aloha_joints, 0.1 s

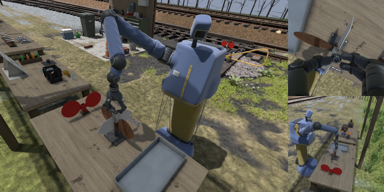R joints 128 29 -129 111 -61 24 -126, 723 -156 257, 0 0 -100, 39 -92 0, 21, tips 0 -23 158, 15 21 160, -15 21 160. Torso joints 625. Base. Camera 1203 502 945, -63 -54 -56, -68 73 6
[2.236, 0.505, -2.252, 1.945, -1.063, 0.415, -2.197, 0.14, 0.000, -0.023, 0.158, 0.015, 0.021, 0.160, -0.015, 0.021, 0.160, 0.625, 0.000, 0.000, 0.000]

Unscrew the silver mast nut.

[2.203, 0.519, -2.198, 1.939, -1.120, 0.396, -1.762, 0.15, 0.000, -0.023, 0.158, 0.015, 0.021, 0.160, -0.015, 0.023, 0.160, 0.625, 0.000, 0.000, 0.000]
